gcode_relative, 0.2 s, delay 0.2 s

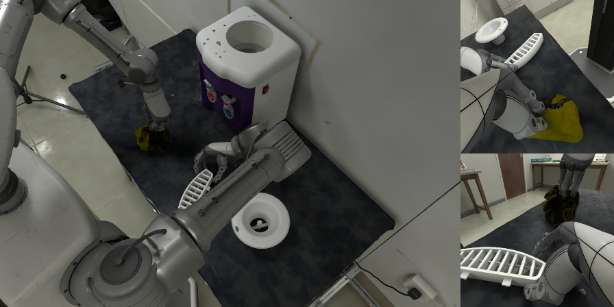R 492 -15 30, -57 -6 -82, -11 99 0, 48, tips 13 18 134, 26 84 136, 7 81 135, -12 76 131. L 489 228 98, -13 26 -96, 18 95 24, 1, tips 16 -37 135, 26 -53 135, 9 -54 137, -11 -51 131. Base. Camera 100 -424 1088, 41 32 -85, 64 -77 1

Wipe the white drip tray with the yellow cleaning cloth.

T1 G91 G1 X0.0 Y0.0 Z0.0 A0.0 B0.0 C0.0 S66.9
T1 M100 (ring) 0.0 2.2 0.0
T2 G91 G1 X0.0 Y0.0 Z0.0 A0.0 B0.0 C0.0 S0.0
